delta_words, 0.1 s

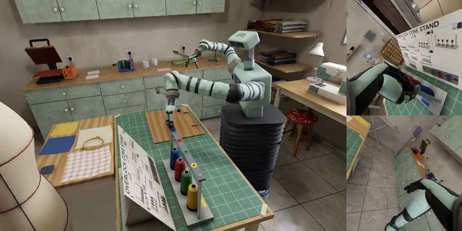R 141 466 1712, 0 100 0, -89 0 45, 81, tips 13 -10 103, 18 89 104, 3 90 105. L -35 488 823, -1 100 -1, 5 1 100, 23, tips 12 -21 105, 20 -57 105, 5 -57 105. Base. Camera 1607, -2 48 88, 100 4 0

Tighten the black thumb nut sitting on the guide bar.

R right 0 L right 0 cw 6 tipright 1 close 16t501492499i500501500m500502500 B500500500
